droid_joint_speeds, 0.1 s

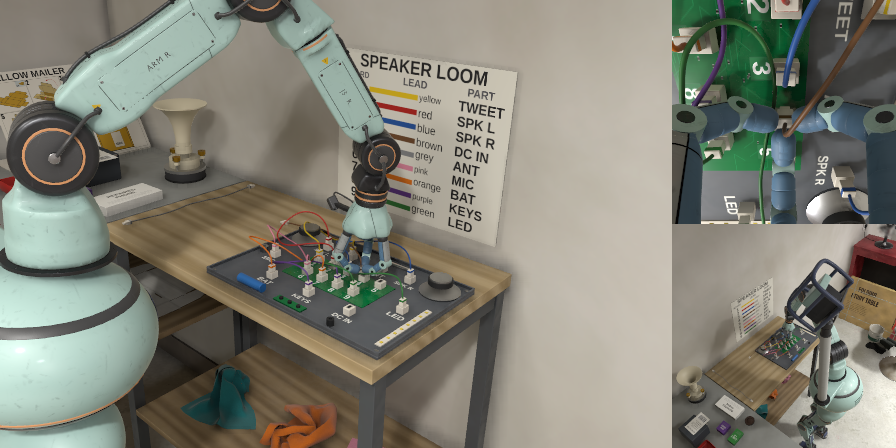R joints 25 44 99 13 34 -6, 461 -196 28, 1 9 -100, 87 -49 -4, 8, tips 0 -13 134, 12 8 134, -7 4 131. Torso joints 306. Base. Camera -412 -900 603, 69 61 -39, 67 -74 2

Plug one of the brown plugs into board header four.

[-0.03, -0.02, 0.03, 0.00, -0.02, 0.03, 1.00, 0.000, 0.000, 0.000, -0.018, -0.009, -0.017, 0.011, -0.007, -0.003, 0.000, 0.000, 0.000, 0.00]
